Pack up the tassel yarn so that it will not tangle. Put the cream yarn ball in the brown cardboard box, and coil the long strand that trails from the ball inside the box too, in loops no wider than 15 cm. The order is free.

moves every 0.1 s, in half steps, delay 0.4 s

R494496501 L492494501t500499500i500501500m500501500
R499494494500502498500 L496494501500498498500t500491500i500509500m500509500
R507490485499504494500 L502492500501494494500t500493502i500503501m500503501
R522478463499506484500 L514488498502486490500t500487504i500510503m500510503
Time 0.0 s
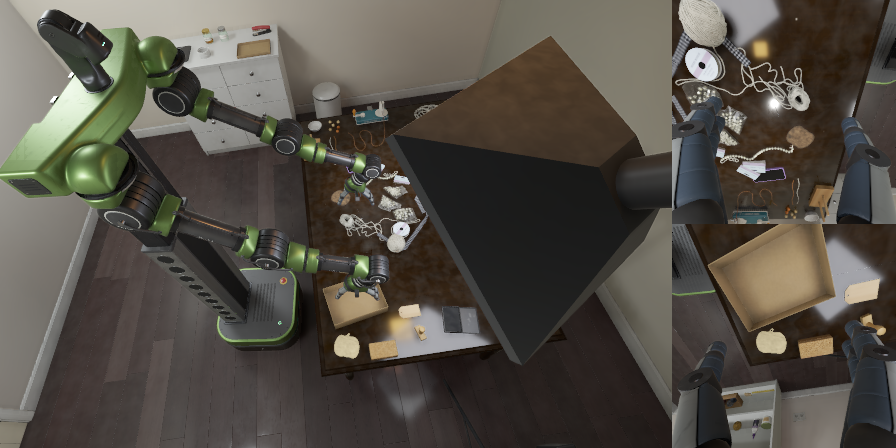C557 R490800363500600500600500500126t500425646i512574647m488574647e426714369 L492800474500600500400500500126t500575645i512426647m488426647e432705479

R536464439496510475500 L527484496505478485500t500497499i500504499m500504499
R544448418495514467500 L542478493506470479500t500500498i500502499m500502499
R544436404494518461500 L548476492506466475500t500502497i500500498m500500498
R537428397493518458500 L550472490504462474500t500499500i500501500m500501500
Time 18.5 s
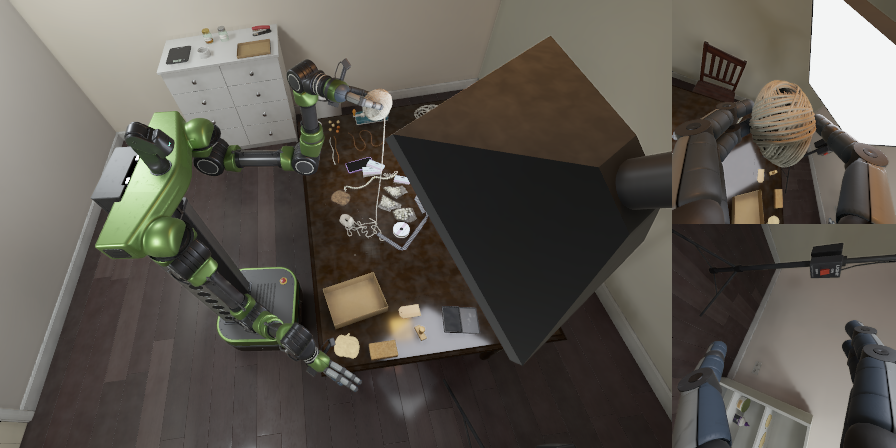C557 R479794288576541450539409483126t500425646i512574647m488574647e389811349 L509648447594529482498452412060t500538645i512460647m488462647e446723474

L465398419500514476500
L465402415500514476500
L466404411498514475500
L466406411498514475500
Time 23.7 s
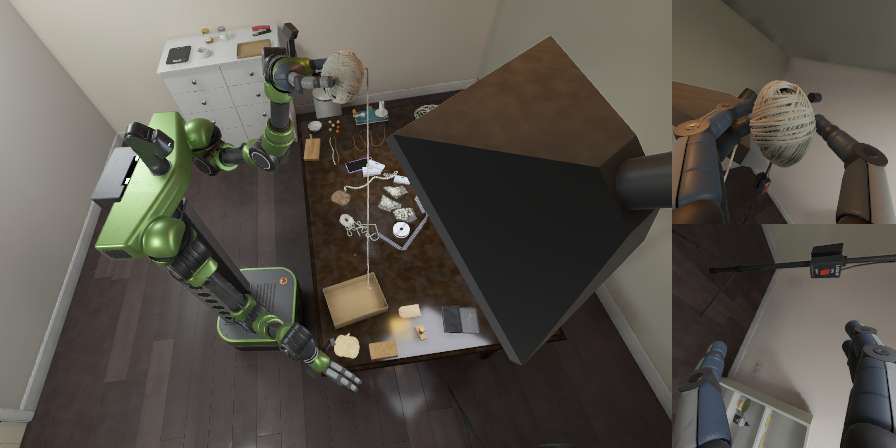C557 R479794288576541450539409483126t500425646i512574647m488574647e389811350 L489587383581477447442470424060t500539646i512460646m488462646e425685443

hold
hold
hold
hold
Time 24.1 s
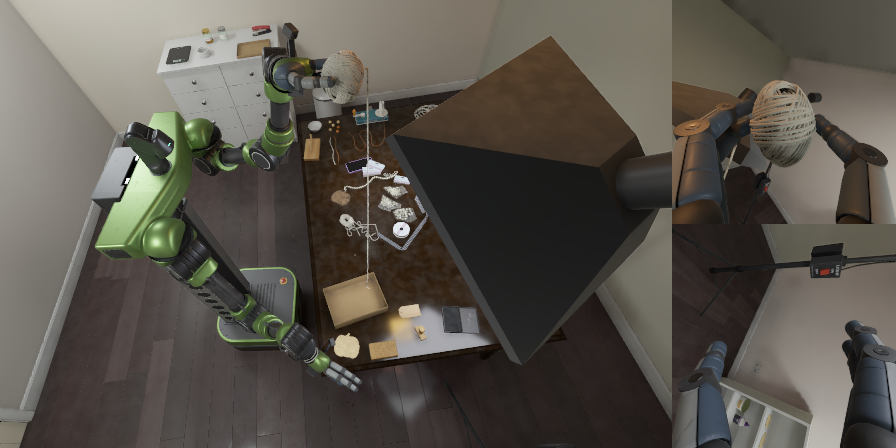C557 R479794288576541450539409483126t500425646i512574647m488574647e389811350 L489587383581477447442470424060t500539646i512460646m488462646e425685443

hold
hold
L495504505502500502500
L493510505
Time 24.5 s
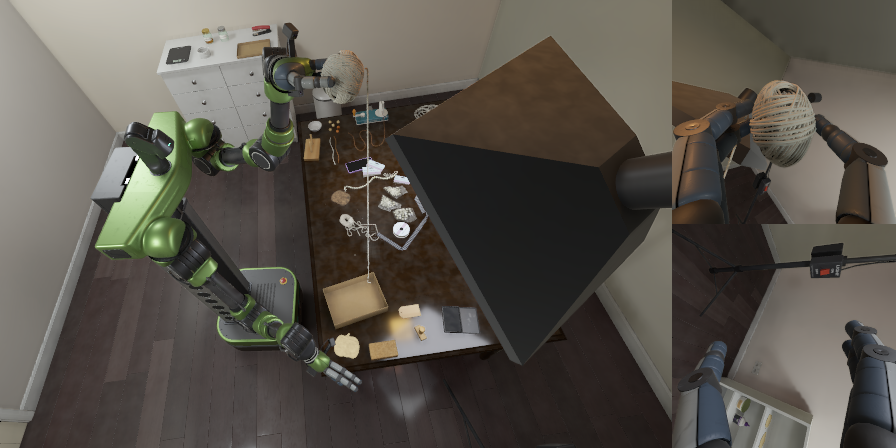C557 R479794288576541450539409483126t500425646i512574647m488574647e389811350 L489587383581477447442470424060t500539646i512460646m488462646e425685443

L490524509503500505500
L486536510505502507500
L484548512506502511500
L480556511508502511500
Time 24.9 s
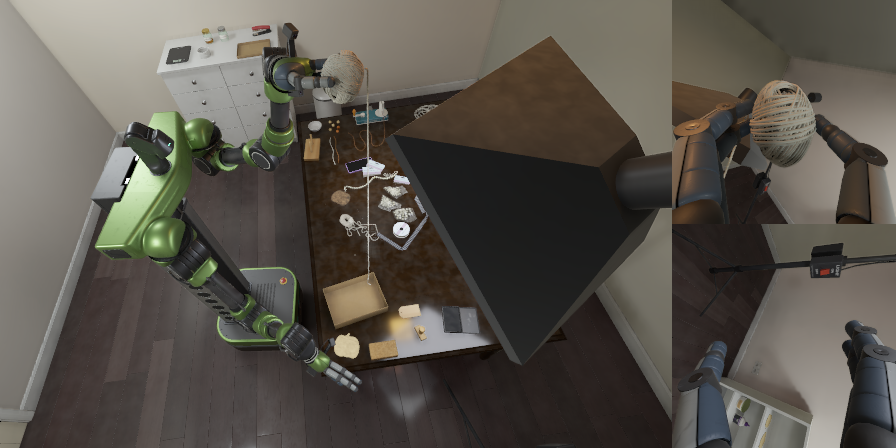C557 R479794288576541450539409483126t500425646i512574647m488574647e389811350 L489587383581478446442470424060t500539646i512460646m488462646e426685443

L474560508508502513500
L469562505508502513500
L466564498510502514500
L465564492510502512500
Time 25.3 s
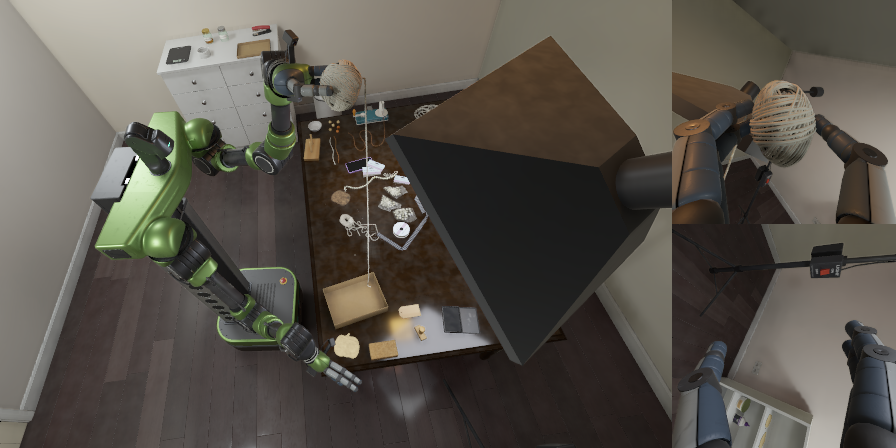C557 R479794288576542450539409483126t500425646i512574647m488574647e389811349 L488594384582483445443470424060t500539646i512460646m488462646e428692441

L468564487508502511500
L471564481508502511500
L475564478508502511500
L480562476508502511500
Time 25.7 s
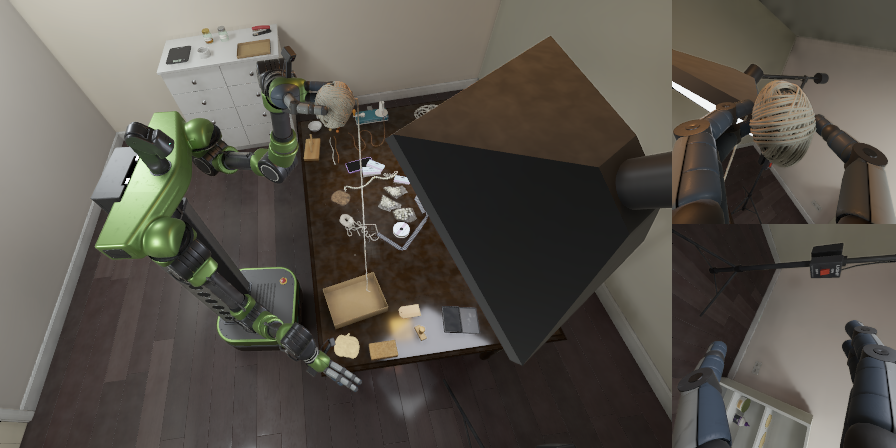C557 R479794288576541450539409483126t500425646i512574647m488574647e389811349 L483605384582492444444469423060t500539646i512460646m488462646e430700438

L486562475506502511500
L490564476507502509500
L496564475507502509500
L500566476507500509500
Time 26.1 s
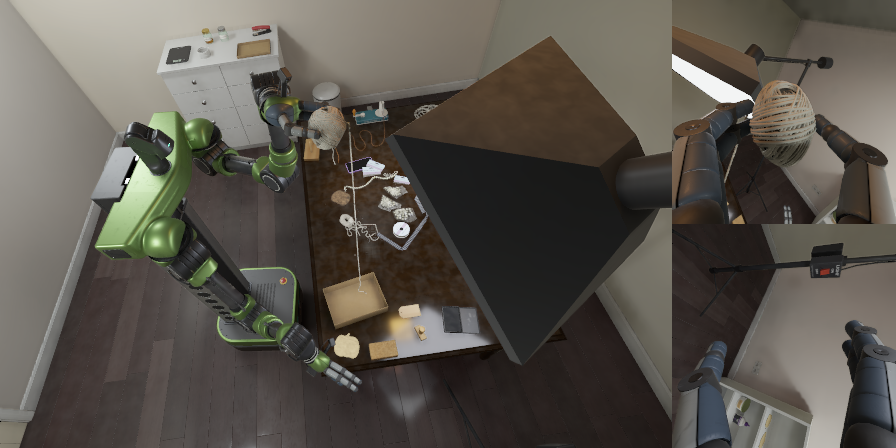C557 R479794288576542450539409483126t500425646i512574647m488574647e389811349 L479616380582500443445469422060t500539646i512460646m488462646e430707434

L508566477507500509500
L511566480505500509500
L519564483505500507500
L524564488505500507500
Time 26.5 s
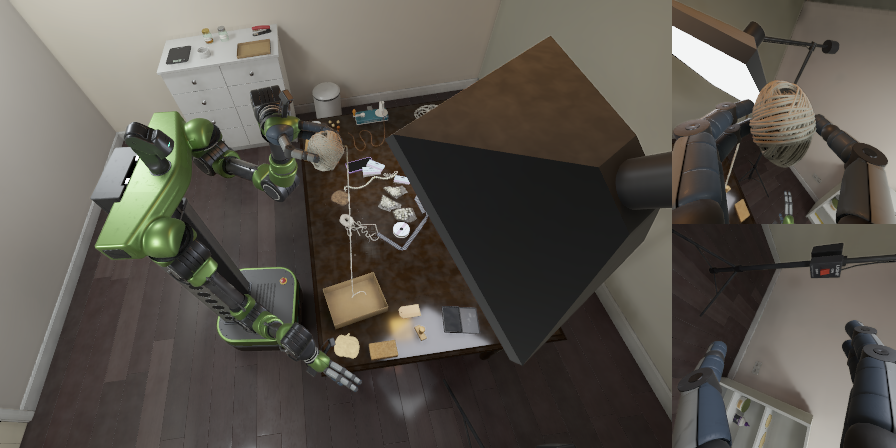C557 R479794288576541450539409483126t500425646i512574647m488574647e389811350 L478627376581507442446469421060t500539646i512460646m488462646e429714431

L531564495505500507500
L536566504505500507500
L536566514505500507500
L533566524505500507500
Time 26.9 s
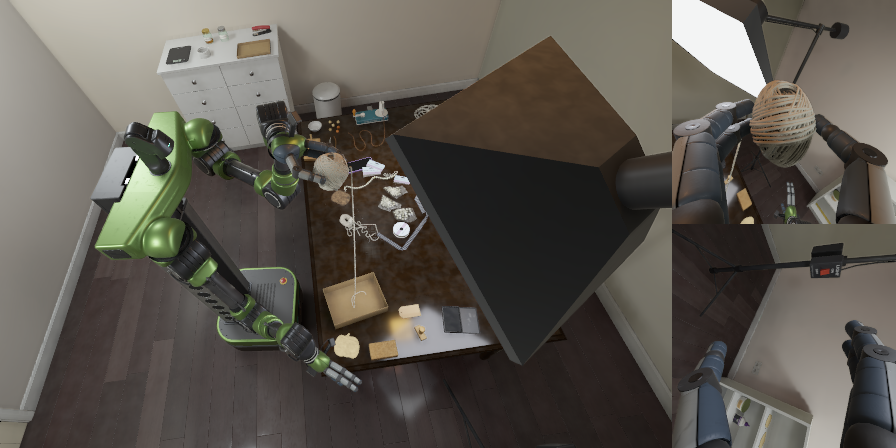C557 R479794288576541450539409483126t500425646i512574647m488574647e389811350 L480637372581512442448469421060t500539646i512460647m488462646e429720429

L527566535505500509500
L517564541505500507500
L506566548507500507500
L496566548507500507500
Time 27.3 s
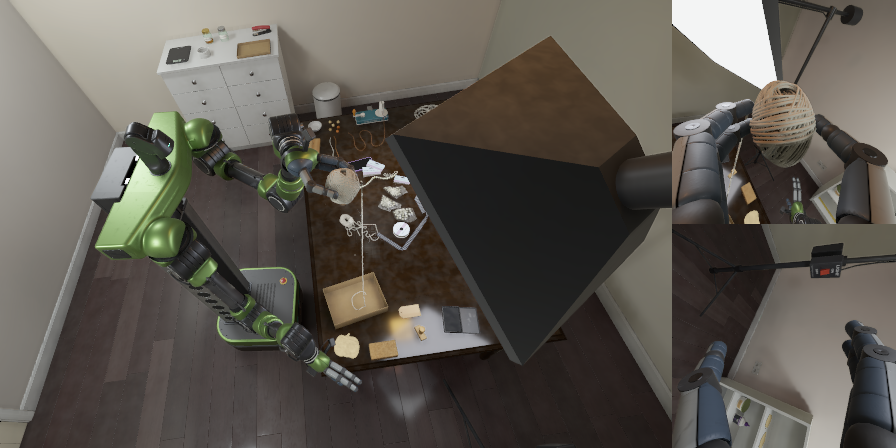C557 R479794288576541450539409483126t500425646i512574647m488574647e389811350 L486649371580517443449470420060t500539646i512460647m488462646e430727431

L484564546505500507500
L475564542505500507500
L466566535505500507500
L457566527505500509500
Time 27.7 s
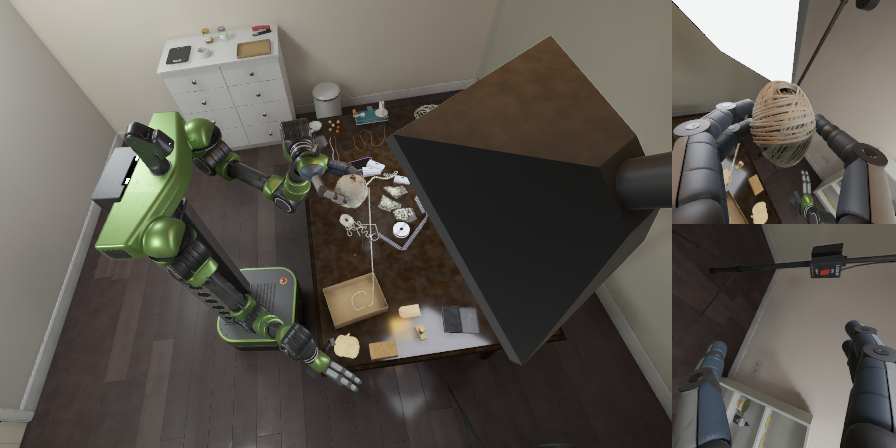C557 R479794288576541450539409483126t500425646i512574647m488574647e389811350 L490661378579522443450470419060t500539646i512460647m488462646e434738437

L451566516507500509500
L449566504507500509500
L451566490507500507500
L455566480505500507500
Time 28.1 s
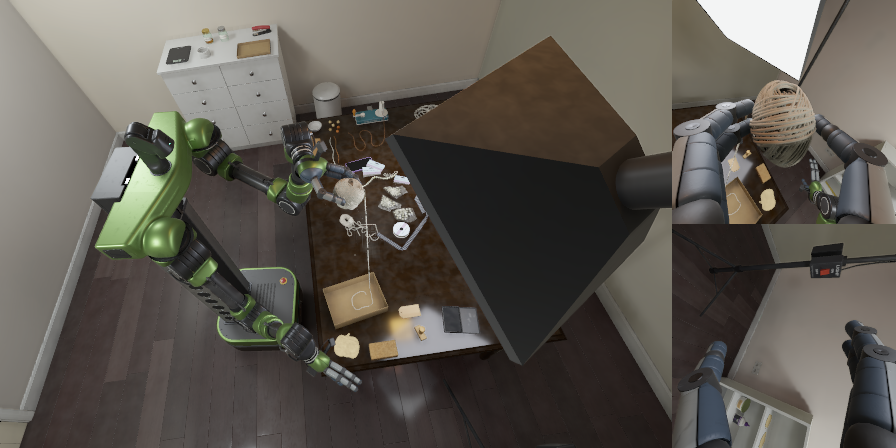C557 R479794288576541450539409483126t500425646i512574647m488574647e389811349 L487671384578526444451470418060t500539646i512460647m488462646e434745440

L461566469505500507500
L468566462505500509500
L475566455507500509500
L482564452507500509500
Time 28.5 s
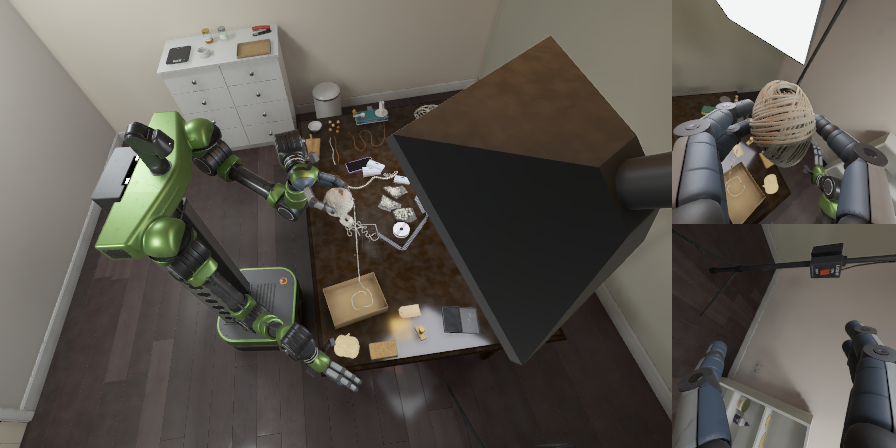C557 R479794288576541450539409483126t500425646i512574647m488574647e389811349 L479684385577533445453471417060t500539646i512460647m488462646e429757438

L490564452507500507500
L496564451507500507500
L504560454505500507500
L509554457505500509500
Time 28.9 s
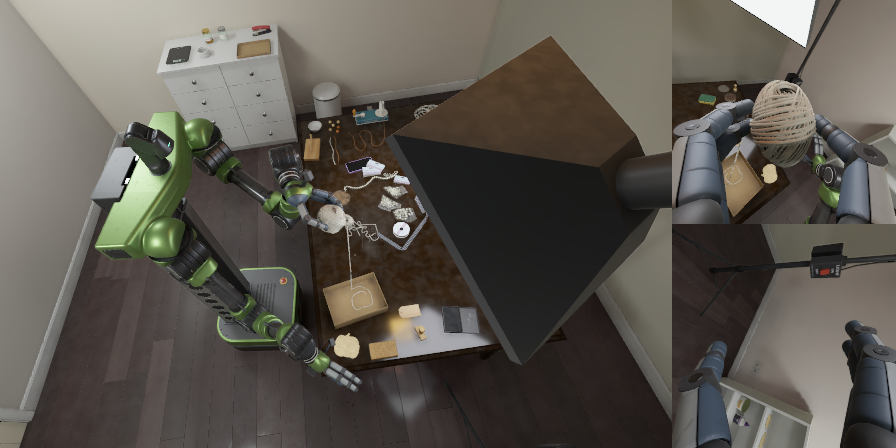C557 R479794288576541450539409483126t500425646i512574647m488574647e389811349 L474694379575537446454471416060t500539646i512460647m488462646e425763435

L514540466
L515526472503502505500
L511514484
hold
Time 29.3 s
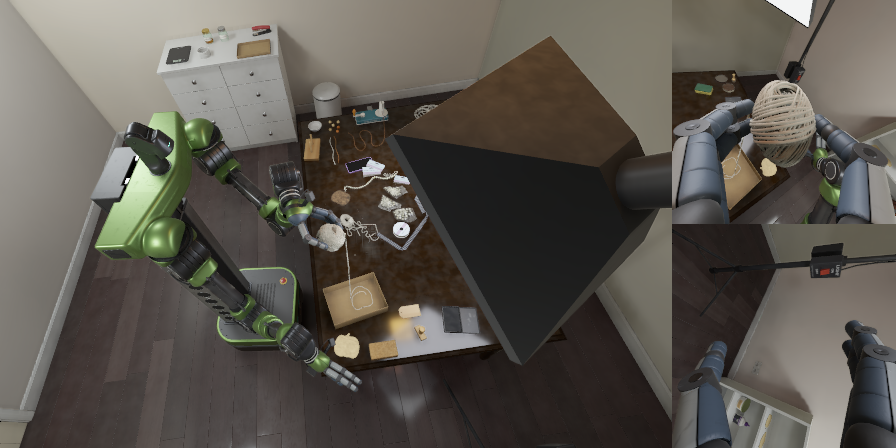C557 R479794288576541450539409483126t500425646i512574647m488574647e389811350 L474705370574543448455472415060t500539646i512460647m488462646e419768431

hold
hold
hold
hold
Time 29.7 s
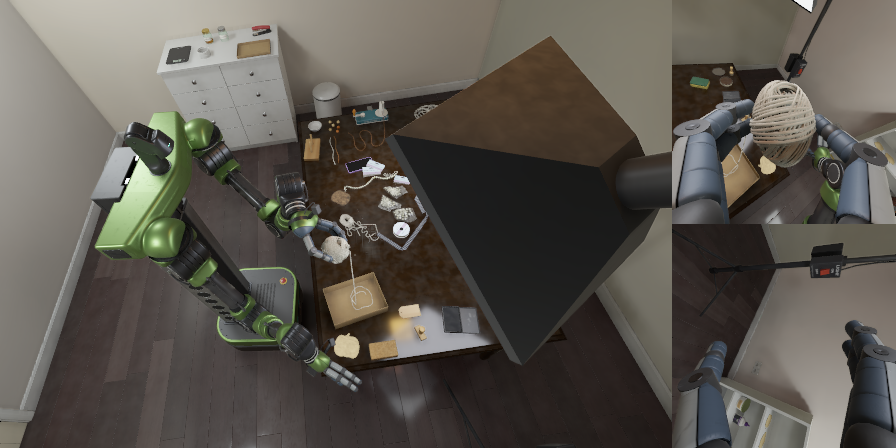C557 R479794288576541450539409483126t500425646i512574647m488574647e389811350 L476711365572546448456473415060t500539646i512460647m488462646e418770430

hold
L500496502
hold
hold
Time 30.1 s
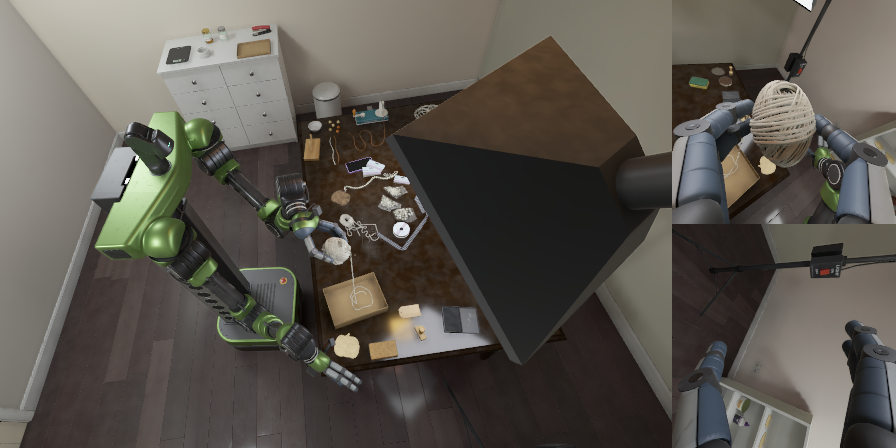C557 R479794288576541450539409483126t500425646i512574647m488574647e389811350 L476711364572546448456473415060t500539646i512460647m488462646e418770430

hold
hold
hold
hold
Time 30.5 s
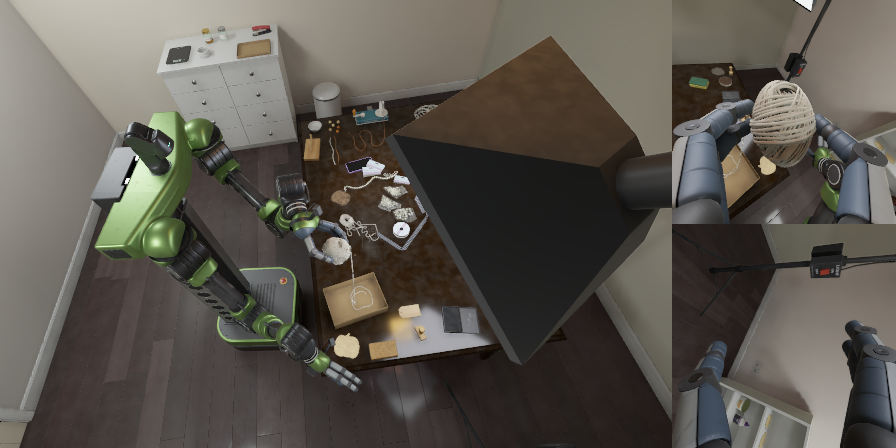C557 R479794288576541450539409483126t500425646i512574647m488574647e389811350 L477711364572546448456473415060t500539646i512460647m488462646e418769430

L515504505
L536512506500498502500
L550528514503498505500
L555542523505500507500
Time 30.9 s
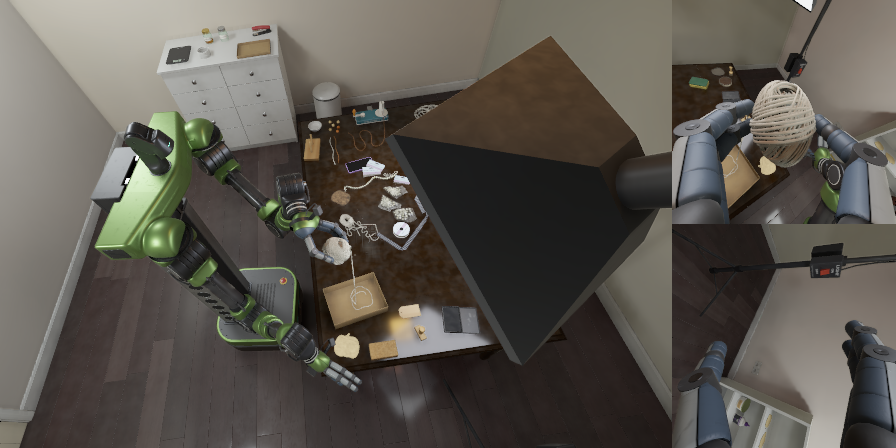C557 R479794288576541450539409483126t500425646i512574647m488574647e389811350 L477711364572546448456473415060t500539646i512460647m488462646e418769430

L553556533507500509500
L550564539508500511500
L543570546510500514500
L534570550510500514500
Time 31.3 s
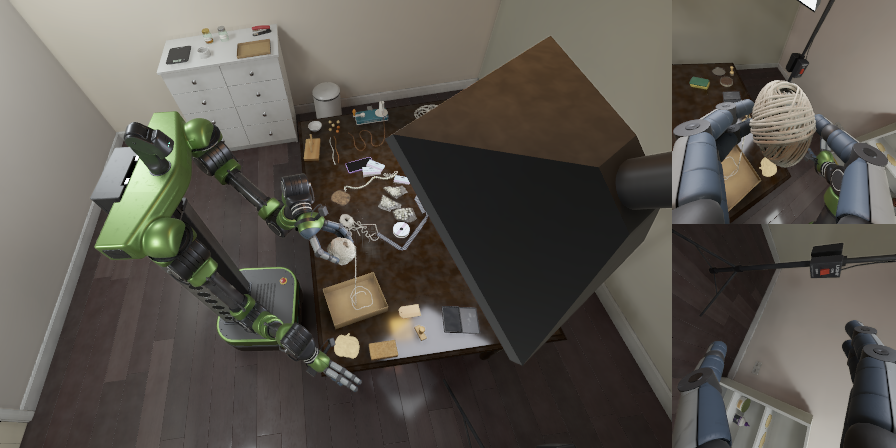C557 R479794288576541450539409483126t500425646i512574647m488574647e389811350 L481713365572547449456473414060t500539646i512460647m488462646e419769432

L521572556510500514500
L506572560510500516500
L489572557512500516500
L475572553512500516500
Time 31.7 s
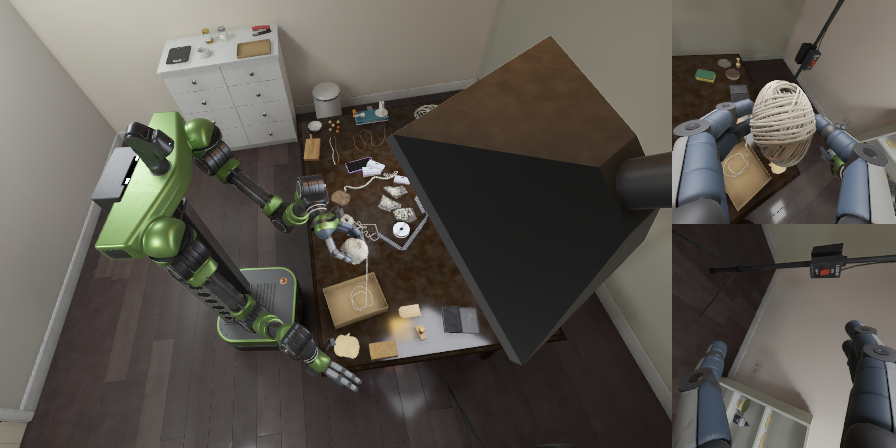C557 R479794288576541450539409483126t500425646i512574647m488574647e389811350 L491725371568555451458474413060t500539646i512460647m488462646e422773440

L459572542512500516500
L450572530512500516500
L443572515512500516500
L439574498512500516500
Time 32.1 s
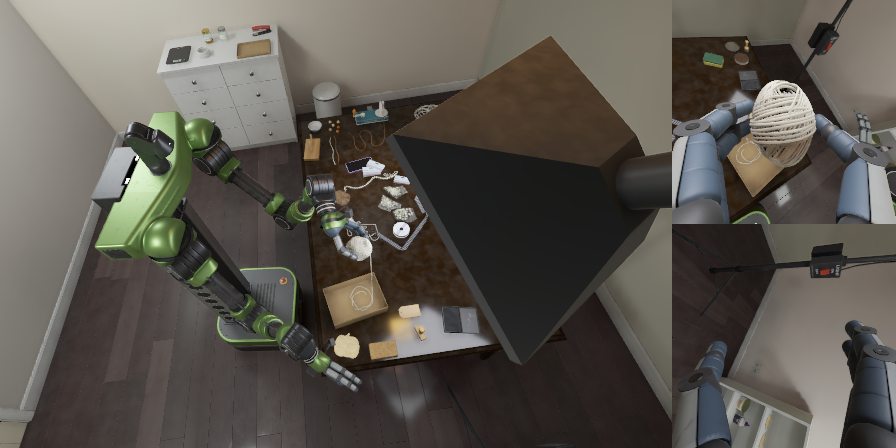C557 R479794288576541450539409483126t500425646i512574647m488574647e389811350 L492738381563563455460476411060t500539646i512460647m488462646e421779446

L440574480512500516500
L447574463512500514500
L460574449512500514500
L474574439510500514500
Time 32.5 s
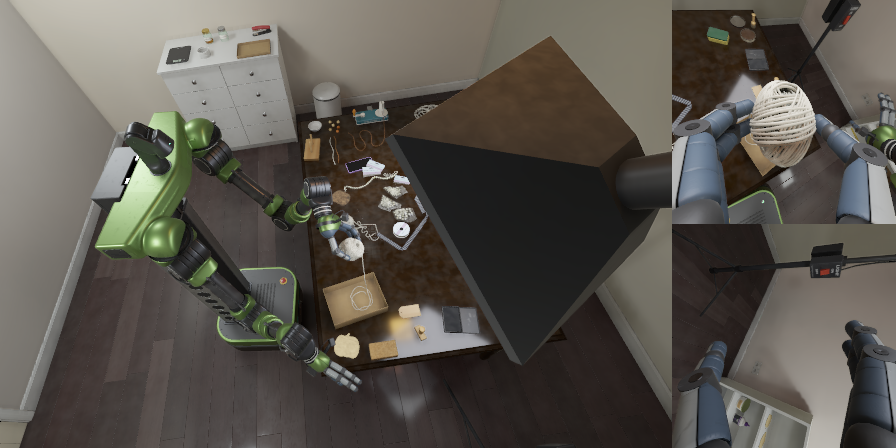C557 R479794288576541450539409483126t500425646i512574647m488574647e389811349 L484751385557572459463478410060t500539646i512460647m488462646e416787448

L491572432510500514500
L509574433508500513500
L527574436508500511500
L543574446508500511500
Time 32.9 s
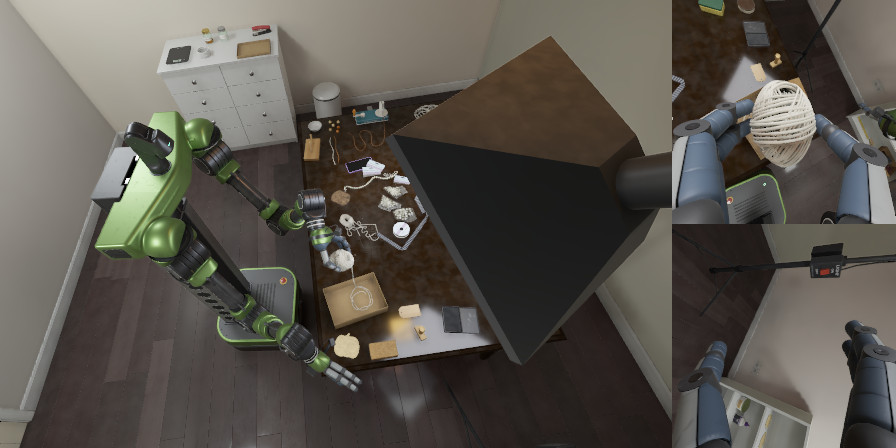C557 R479794288576541450539409483126t500425646i512574647m488574647e389811349 L476764379550579464464481408060t500539646i512460647m488462646e410791444

L555574460506500511500
L565574476507500509500
L570574495507500509500
L571574514507500509500
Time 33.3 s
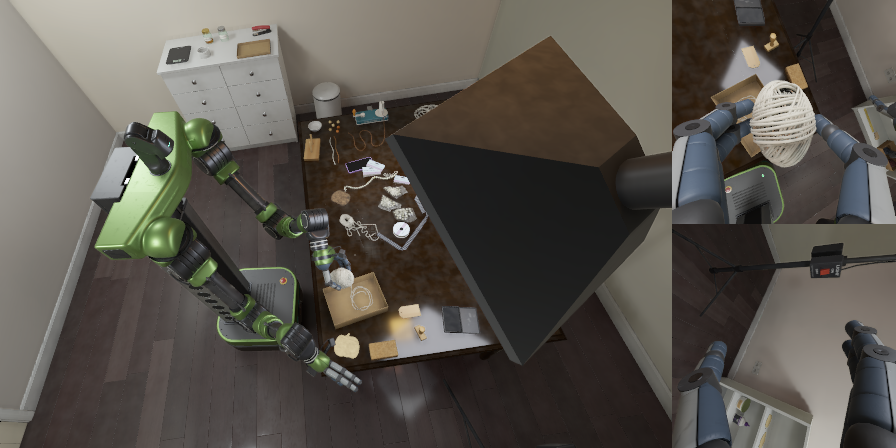C557 R479794288576541450539409483126t500425646i512574647m488574647e389811350 L479776367544584469466483407060t500539646i512460647m488462646e409789440

L563574533505500509500
L553576547505500507500
L537576559505500507500
L523576567507500507500
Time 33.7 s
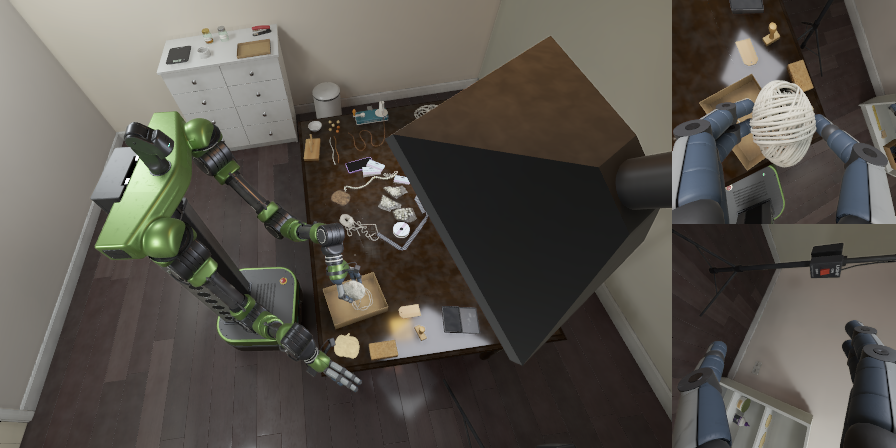C557 R479794288576541450539409483126t500425646i512574647m488574647e389811350 L489789363538588473467486407060t500539646i512460647m488462646e414784440

L503576567507500509500
L487576567507500509500
L472574560505500509500
L457574552505500509500
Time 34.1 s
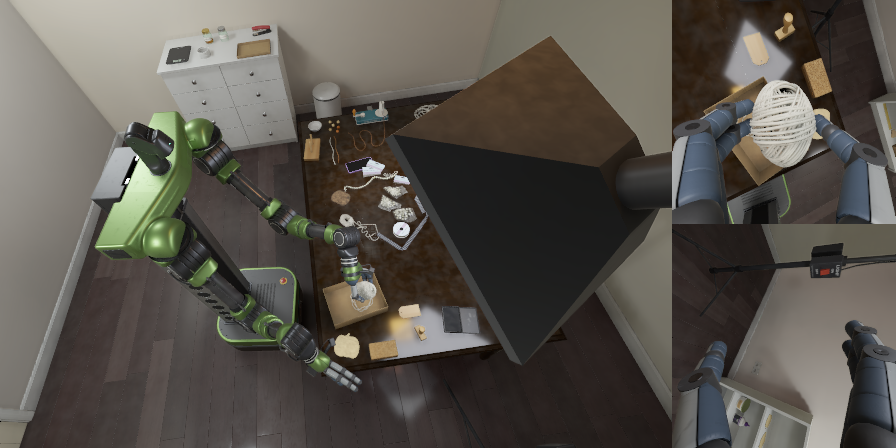C557 R479794288576541450539409483126t500425646i512574647m488574647e389811350 L498803371534591476467487406060t500539646i512460647m488462646e416785445

L445576540506500511500
L439576526506500511500
L436576510506502511500
L434576495504502511500
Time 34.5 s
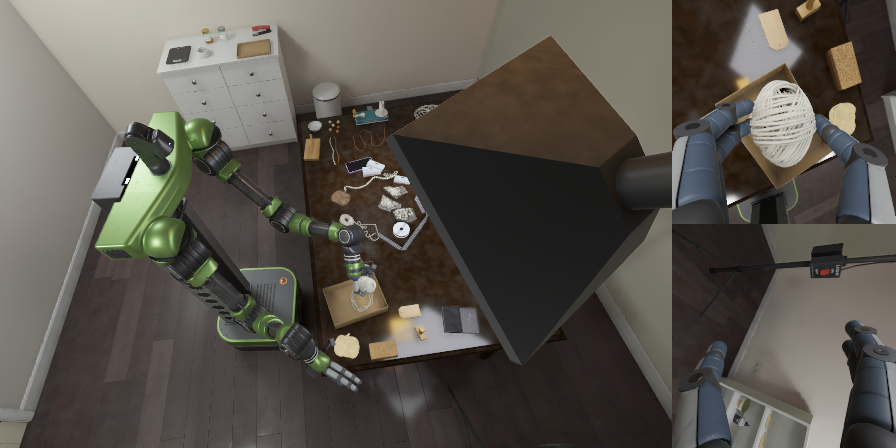C557 R479794288576541450539409483126t500425646i512574647m488574647e389811350 L496816381529593479468488406060t500539646i512460647m488462646e412792451

L438574480504502511500
L444572469504502511500
L456566462503502509500
L466560460503500509500
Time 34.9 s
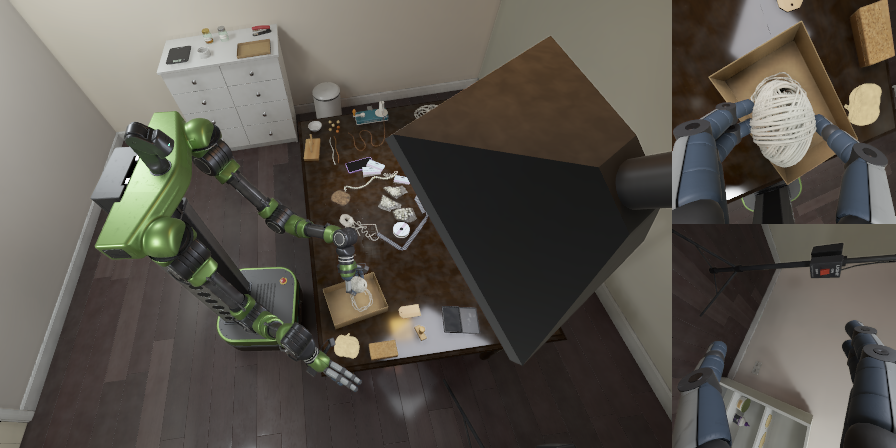C557 R479794288576541450539409483126t500425646i512574647m488574647e389811349 L488827385524595481468490406060t500539646i512460647m488462646e407798453

L478548462501500506500
L485538467501500506500
L492526476
L496516485
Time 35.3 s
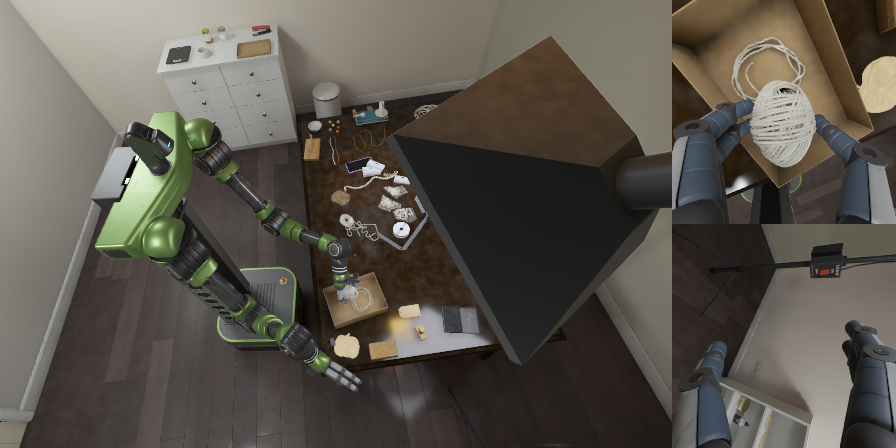C557 R479794288576541450539409483126t500425646i512574647m488574647e389811349 L478839380518597484468490406060t500539646i512460647m488462646e402801452

hold
hold
hold
L498498502
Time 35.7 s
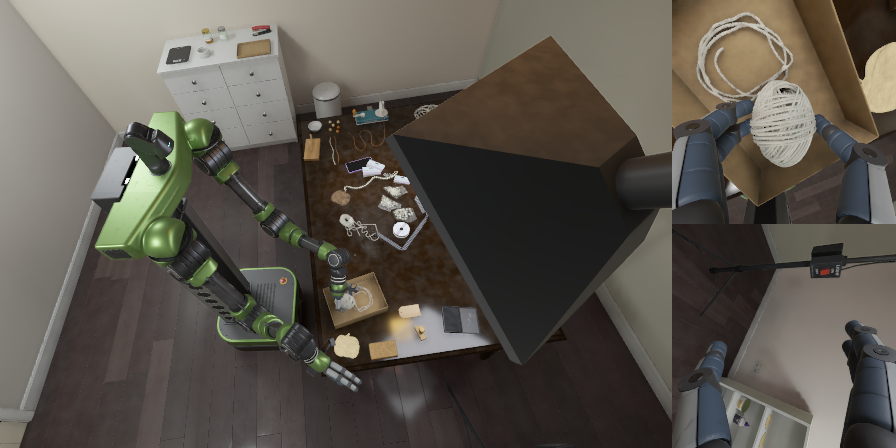C557 R479794288576541450539409483126t500425646i512574647m488574647e389811350 L476847374514598485468490406060t500539646i512460647m488462646e402800449

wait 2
Lt500498500i500502500m500501500
Lt500501500i500500501m500500501
Lt500502500i500498500m500498500
Lt500503500i500497500m500497500
Lt500504500i500496500m500496500
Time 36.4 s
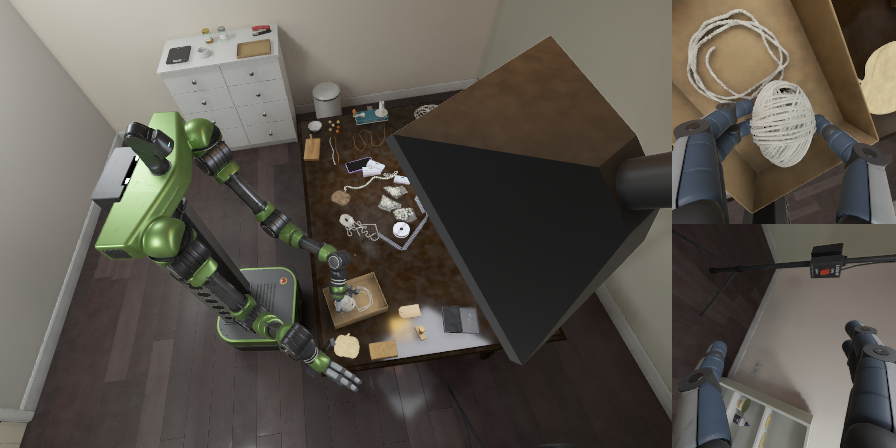C557 R479794288576541450539409483126t500425646i512574647m488574647e389811350 L476848373514598484468490406061t500539646i512460647m488462646e403799449

Lt500508500i500492500m500492500
Lt500516500i500485500m500485500
Li500488500m500486500
hold
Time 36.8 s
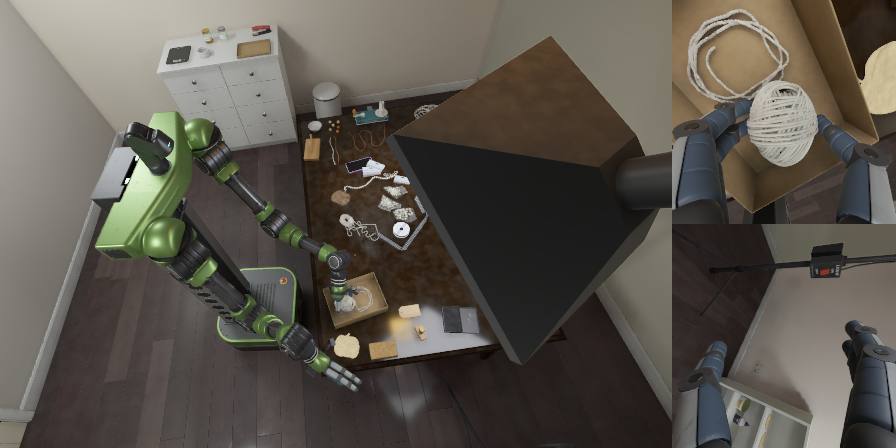C557 R479794288576541450539409483126t500425646i512574647m488574647e389811350 L476848373514598484468490406066t500542646i512457647m488459647e403799449

hold
hold
hold
L498490502
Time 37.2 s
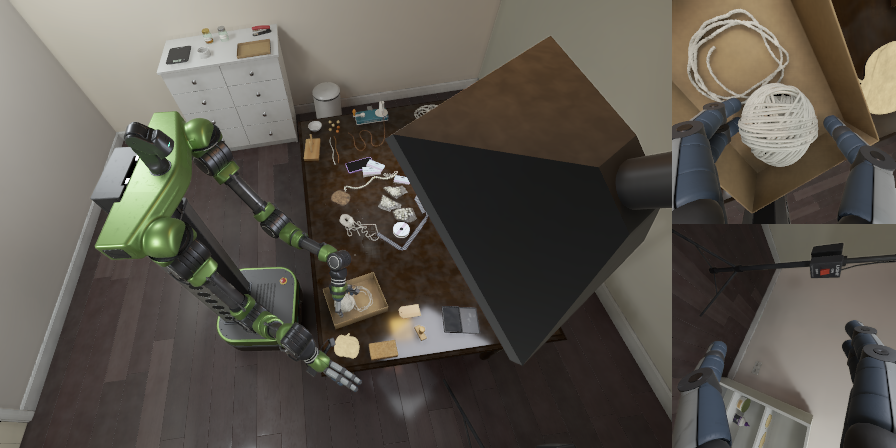C557 R479794288576541450539409483126t500425646i512574647m488574647e389811350 L476848373514598484468490406095t500556646i512444647m488445647e403799449

L498476502
L498454502
L500430502
L508410501
L518396501
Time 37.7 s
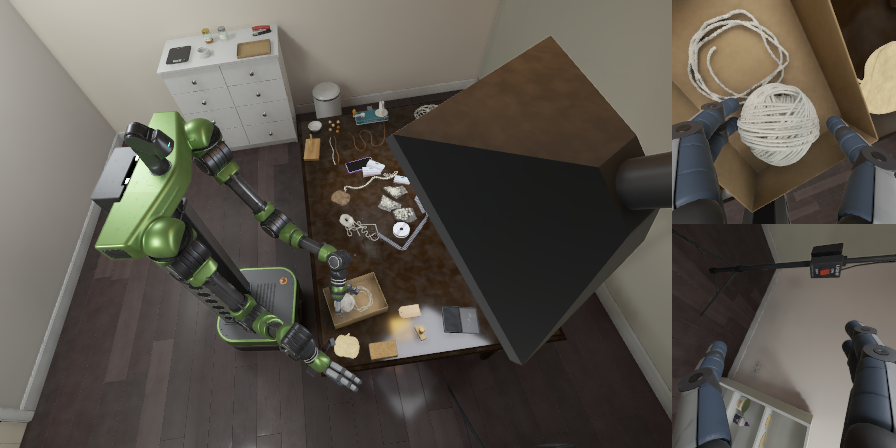C557 R479794288576541450539409483126t500425646i512574647m488574647e389811350 L475847373514598484468490406097t500557646i512444647m488444647e403799449

L538390502
L556392503
L573396502
L579404503
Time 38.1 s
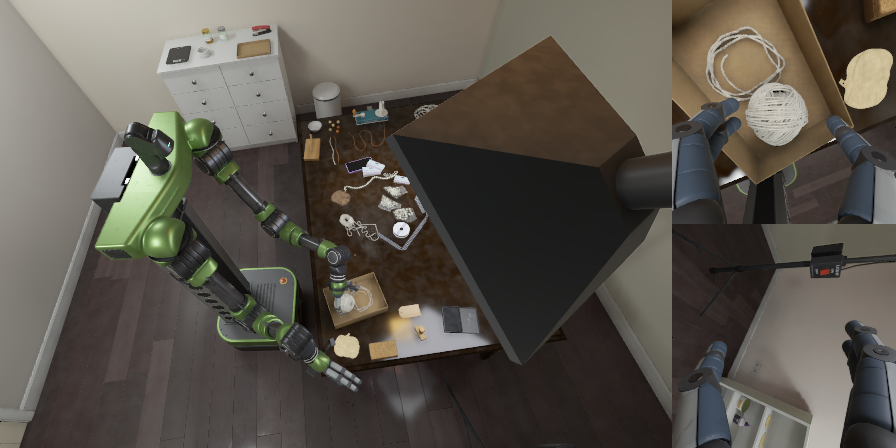C557 R479794288576541450539409483126t500425646i512574647m488574647e389811350 L477834373514598484468489406097t500557646i512444647m488444647e405797448

L575414502
L564426503
L548444502
L532460501
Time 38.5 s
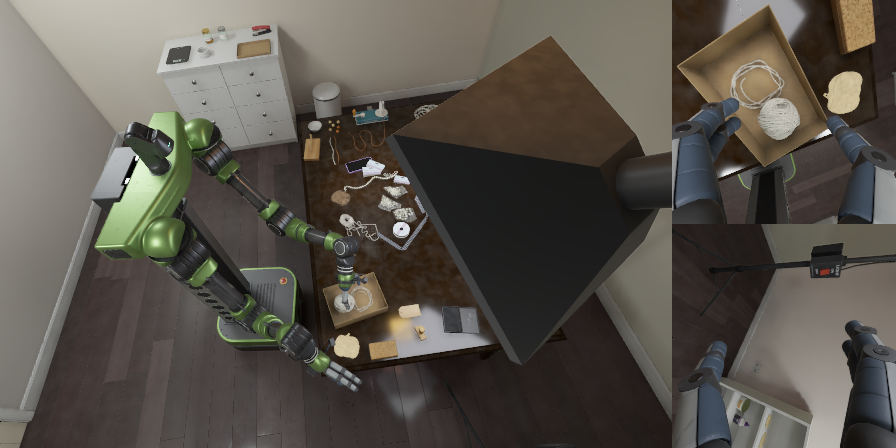C557 R479794288576541450539409483126t500425646i512574647m488574647e389811350 L488817373514598484468490406097t500557646i512444647m488444647e415786444

L516478503
L506488503
hold
hold
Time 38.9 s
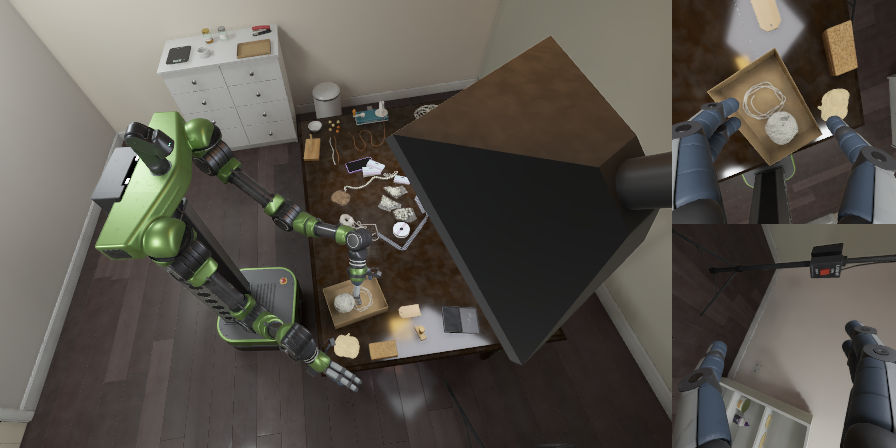C557 R479794288576541450539409483126t500425646i512574647m488574647e389811350 L497808373514598485468490406097t500557646i512444647m488444647e422776442

hold
hold
hold
hold
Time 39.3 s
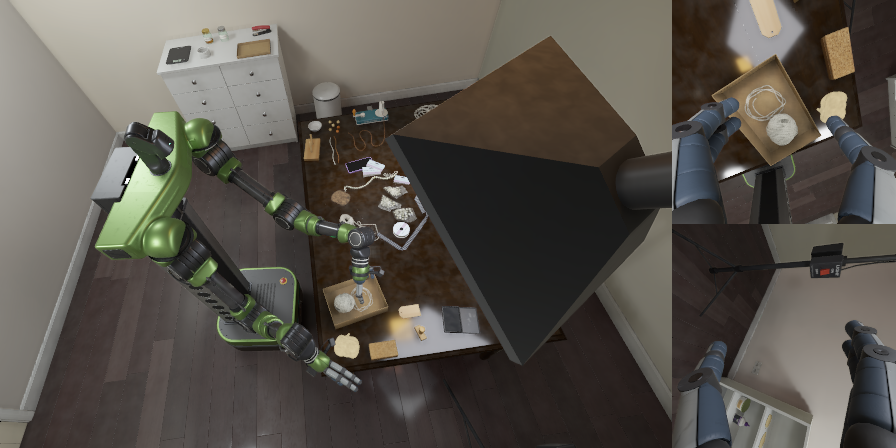C557 R479794288576541450539409483126t500425646i512574647m488574647e389811350 L498806373514598484468490406097t500557646i512444647m488444647e423773442

hold
hold
hold
hold
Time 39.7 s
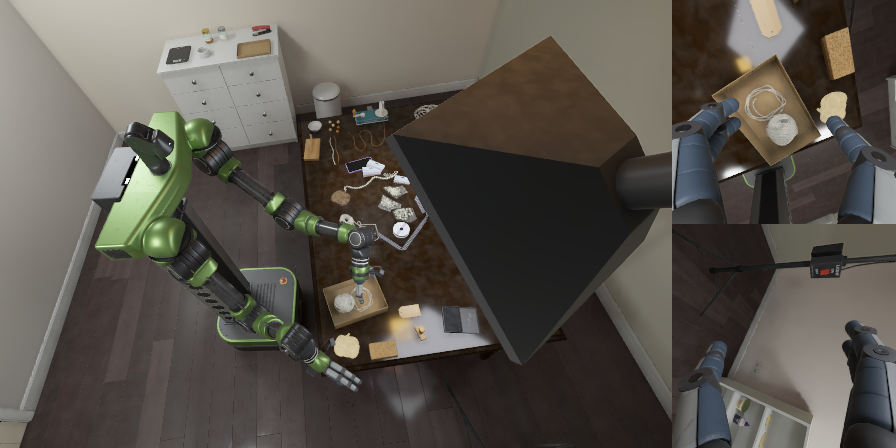C557 R479794288576541450539409483126t500425646i512574647m488574647e389811350 L498806373514598484468490406097t500557646i512444647m488444647e423773442

hold
hold
hold
hold
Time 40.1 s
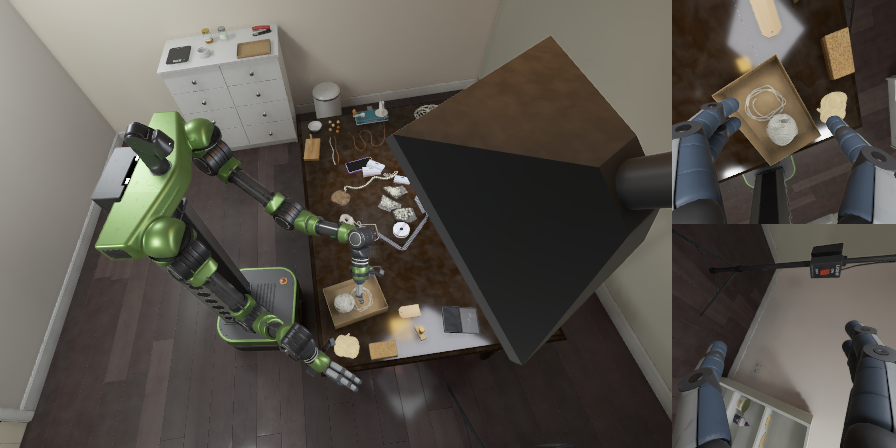C557 R479794288576541450539409483126t500425646i512574647m488574647e389811350 L498806373514598484468490406097t500557646i512444647m488444647e423773442

done
